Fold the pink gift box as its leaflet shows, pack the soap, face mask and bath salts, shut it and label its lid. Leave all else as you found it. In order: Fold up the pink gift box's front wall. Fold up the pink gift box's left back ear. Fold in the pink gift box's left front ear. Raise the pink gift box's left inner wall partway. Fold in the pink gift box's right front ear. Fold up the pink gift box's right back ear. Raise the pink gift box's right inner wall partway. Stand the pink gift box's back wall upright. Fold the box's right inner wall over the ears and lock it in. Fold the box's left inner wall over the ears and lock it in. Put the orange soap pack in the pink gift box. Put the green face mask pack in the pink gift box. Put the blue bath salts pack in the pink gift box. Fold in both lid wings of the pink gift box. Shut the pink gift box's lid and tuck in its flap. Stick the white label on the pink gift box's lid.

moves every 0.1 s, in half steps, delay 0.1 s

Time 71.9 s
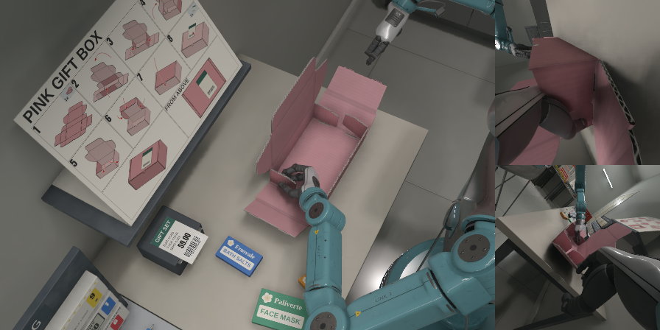C562 R568823498469595493444476421045t518511622i517589625m505553606e658792498 L504840414425556535454494412000t516461622i522449624m504448623e526790307

Rt497488499i503507499m500526503
Rt498494499m500512500
hold
Rm500505500
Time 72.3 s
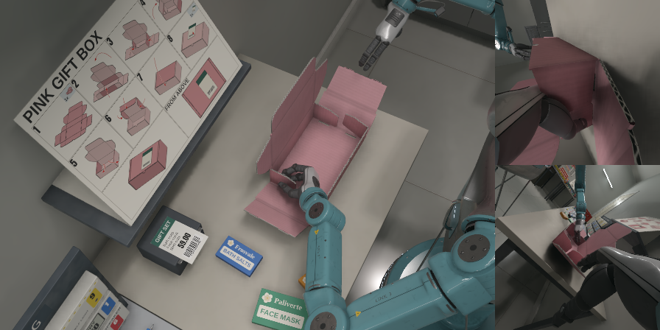C562 R568823498469595493444476421096t516489623i521605624m504601625e658792498 L504840414425556535454494412000t516461622i522449624m504448623e526790307

hold
R500518502t500504501i500497501m500496500 L494516496502500506500t502476489i497516492m500506497
R502546506t500508502i500494502m500497500 L494516498504500508500t503475488i497517491
R492548494498500502500t500505501i500498501m500499500 L494514498
